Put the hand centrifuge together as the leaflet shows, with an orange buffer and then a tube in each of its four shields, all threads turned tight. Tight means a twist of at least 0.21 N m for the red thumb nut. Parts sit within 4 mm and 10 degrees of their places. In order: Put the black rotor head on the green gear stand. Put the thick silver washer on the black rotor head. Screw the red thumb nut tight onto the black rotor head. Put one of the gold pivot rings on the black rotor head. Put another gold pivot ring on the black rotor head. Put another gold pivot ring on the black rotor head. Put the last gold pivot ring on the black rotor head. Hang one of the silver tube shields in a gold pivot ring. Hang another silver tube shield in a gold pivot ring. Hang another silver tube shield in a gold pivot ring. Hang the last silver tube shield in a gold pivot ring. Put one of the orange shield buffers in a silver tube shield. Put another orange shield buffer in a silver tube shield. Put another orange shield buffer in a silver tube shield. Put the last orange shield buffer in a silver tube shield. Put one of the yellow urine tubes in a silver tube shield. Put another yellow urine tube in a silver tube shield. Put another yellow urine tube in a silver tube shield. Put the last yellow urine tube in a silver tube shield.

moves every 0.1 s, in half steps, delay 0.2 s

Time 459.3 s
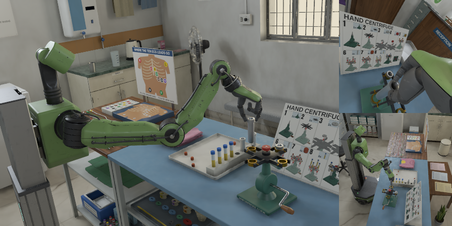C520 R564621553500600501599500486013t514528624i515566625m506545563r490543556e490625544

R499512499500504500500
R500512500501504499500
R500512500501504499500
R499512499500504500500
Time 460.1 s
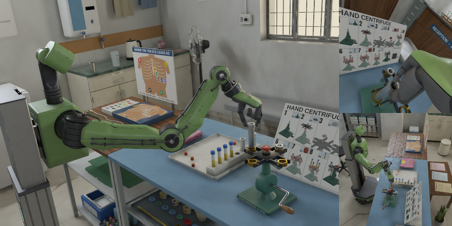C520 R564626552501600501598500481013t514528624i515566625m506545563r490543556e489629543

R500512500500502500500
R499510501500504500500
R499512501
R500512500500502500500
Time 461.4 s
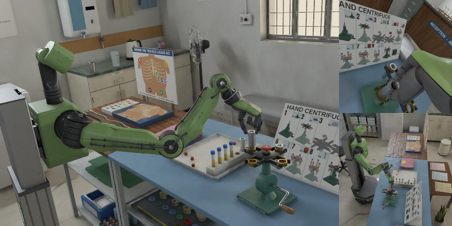C520 R564636552501600501597500475013t514528624i515566625m506545563r490543556e487637541

R500536500500506500500t500508499i501491498
R500530500t500503500i500497500
R500524500500504500500t500499500i500501500
R499516501t500498500i500502500
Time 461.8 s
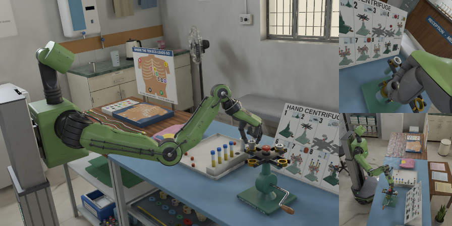C520 R564645552501600501595500470013t514528624i515566625m506545563r490543556e485643540

Rt500497499i500503499
Ri500503500
Rt500497500
hold
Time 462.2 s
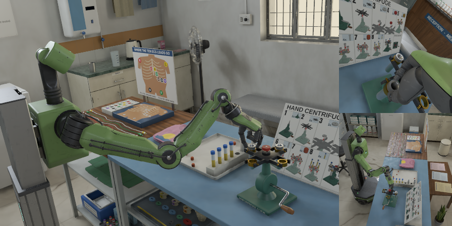C520 R564647552501600501595500469016t514526624i515568625m506545563r490543556e485644539

Ri500502500
R501496501t500498500i500504500m500499502r500499502
R502480504500496500500i500505500m500499505r500499505
R502466513499488501500t501498500i501505500m500500506r500497506
R506472546494472503500i500501500m500500506r500498506
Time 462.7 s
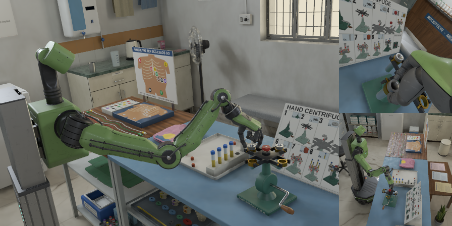C520 R564647552501600502595500469021t514522624i515572625m506544564r490542557e485643540

R511492583492456506500m500500506r500499505
R516516617488444508500i500499500
R516530631485438505500r500500502
R515540638483436501500m500500501
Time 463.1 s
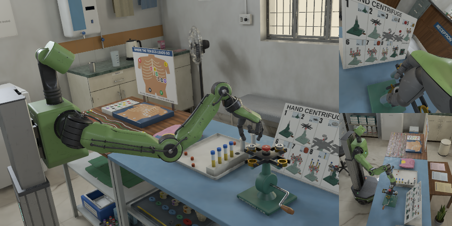C520 R565643564498600497600502492023t515521624i515574625m506544572r490540565e487638550

R511542640484436497500m500500501
R507542641484438494500
R504540641484438488500
R500540637485440484500
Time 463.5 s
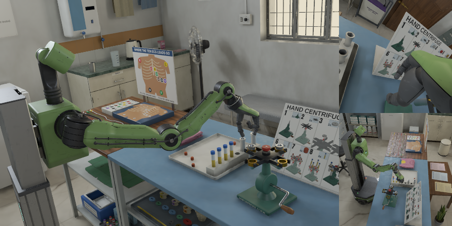C520 R568650587500599486595504530023t515521624i515574625m506544574r490540566e485635562

R498538630485444481500
R497532605489456482500
R497522575494468486500
R498512538497484492500
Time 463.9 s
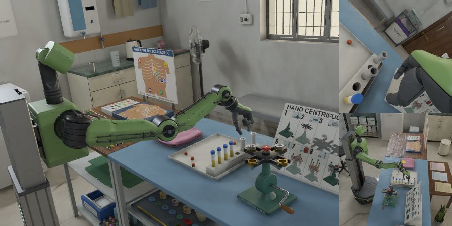C520 R569659617519596478571502570023t515521624i515574625m506544574r490540566e481630578

hold
R500500503
hold
hold
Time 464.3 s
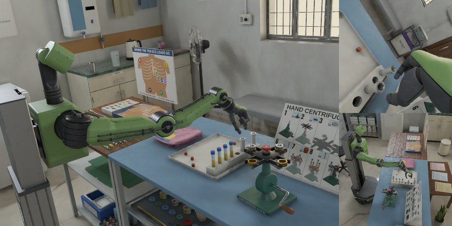C520 R568661623526594478564500577023t515521624i515574625m506544574r490540566e480629580

hold
R497520503
R496538504
R497546503
R499538501t500503500i500497500
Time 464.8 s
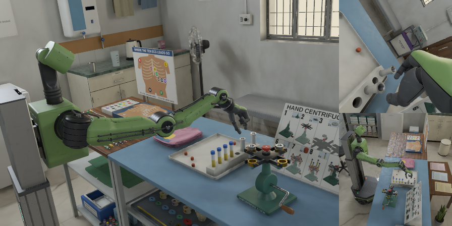C520 R568662624526594478564500577023t515521624i515574625m506544574r490540566e480630580

R500532500t500504500i500496500
R500528500
R500516500t500503500i500496500
Rt500503500
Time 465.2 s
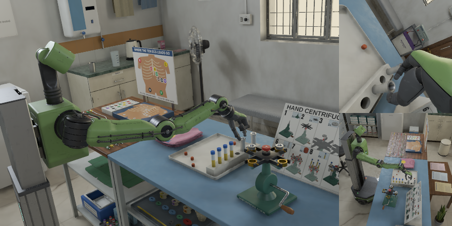C520 R568671624526594478564500577020t515523624i515572625m506544574r490540566e479634580

Ri500496500
Rt500503500i500496500
Rt500503500
Rt500502500i500498500
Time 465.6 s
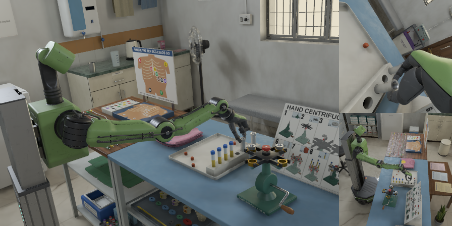C520 R568673624526594478564500577015t515526624i516568625m506544574r490540566e479635580

R500496500t500506498i500494498m500500498r500500498
R500476500t501510497i501490497m500500497r500500497
R500450500m500500497
R501428496t500510498i501490498m500500497r500500497
R501420487499502501500m500500497r500500497
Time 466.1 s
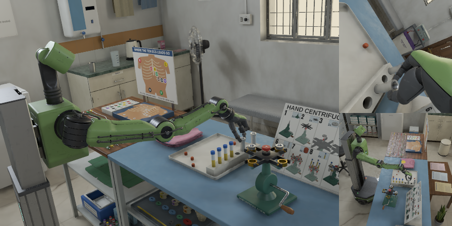C520 R568670624526594478564500577013t515528624i515566625m506544572r490540563e479633580

R504418460499508504500m500500497
R507418433500516506500m500500497r500500497
R508422408502522507500
R506426395503526506500m500500497r500501497
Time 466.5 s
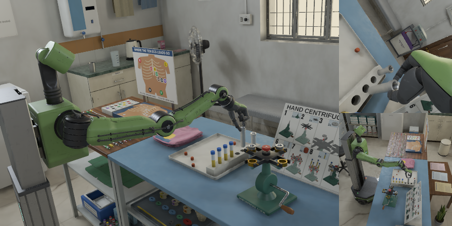C520 R568654619524594477567501574012t515528624i515566625m506544568r490540560e481627577

R504428388503528503500
R502432385503528503500m500500497
R499436385503528500500m500501498r500501499
R497436384504528496500
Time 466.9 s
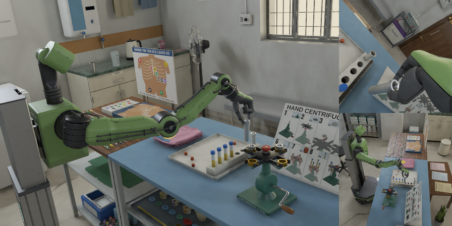C520 R570639598517595475579502561012t515528624i515566625m506544565r490541557e485626568

R493438383504528493500
R491440381504530493500i502490497r499501499
R487448380504530493500
R483456379501530493500
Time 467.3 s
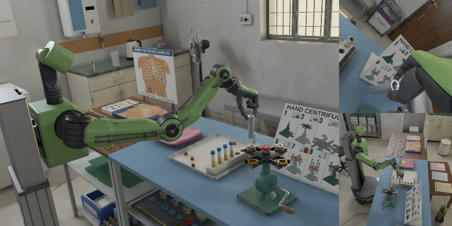C520 R569627578515596475589498546013t515528624i515566625m506545563r490542556e488626559

R477474377498530496500
R474492377497530500500
R472514380495530506500
R471528390493528510500
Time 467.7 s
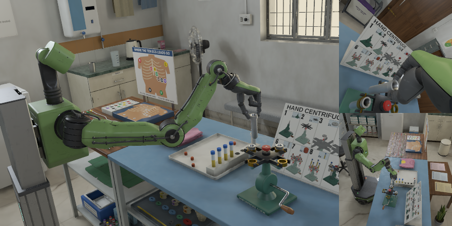C520 R566618553514595474596493526013t515528624i516566625m506545563r489543556e489626546

R475530415493522510500
R479524443493516507500
R487514472496508504500
hold
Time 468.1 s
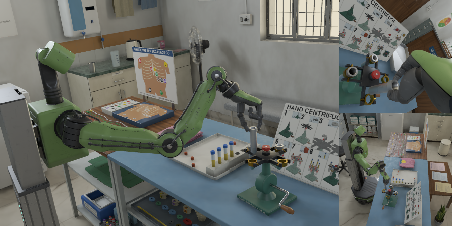C520 R561622531504595469600498508013t515528624i516566625m506545563r489543556e488630532

hold
hold
R499502499
R500506500500502500500
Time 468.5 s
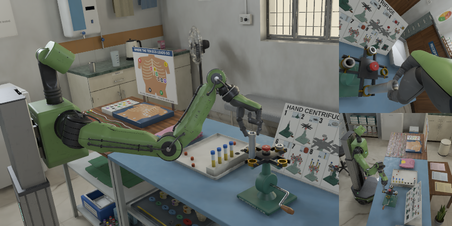C520 R559624528501594467600500504013t515528624i516566625m506545563r489543556e488631530

R500510500501504501500
R500512503500504500500
R499512501500504500500
R500512500
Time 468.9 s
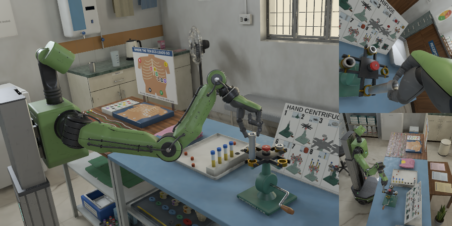C520 R559625527500594467600500503013t515528624i516566625m506545563r489543556e488632530

R500510500500504500500
R500512500
R500510500
R500512500500502500500
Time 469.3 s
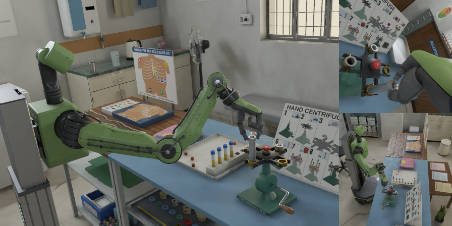C520 R559627528500595467600500500013t515528624i516566625m506545563r489543556e487634529

R501516501500504500500t502510498
R501500501500500500500
hold
hold
